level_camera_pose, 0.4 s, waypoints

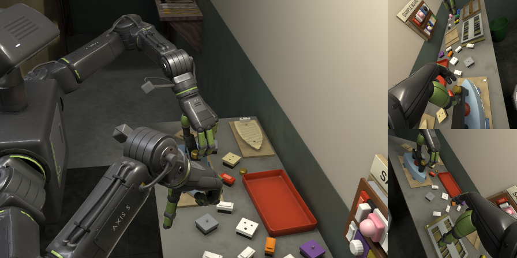R 9 570 591, 0 100 1, 72 0 70, 96, tips 15 -12 123, 23 106 124, 6 106 125, -10 40 66, -21 39 60. L 20 642 886, 0 100 0, -63 0 78, 37, tips 15 -21 124, 24 -73 126, 6 -73 125, -10 -40 66, -22 -39 60. Base. Camera 782, 1 55 84, 100 -3 0
R502642398500600501572500570096t500500500i500500500m500500500r500500500l500500500 L505660471500600500437500578037t500500500i500500500m500500500r500500500l500500500 B500500500

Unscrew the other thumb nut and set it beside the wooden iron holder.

R502642398500600500571500570096 L505661472500600500509500600036t500499500i500500499
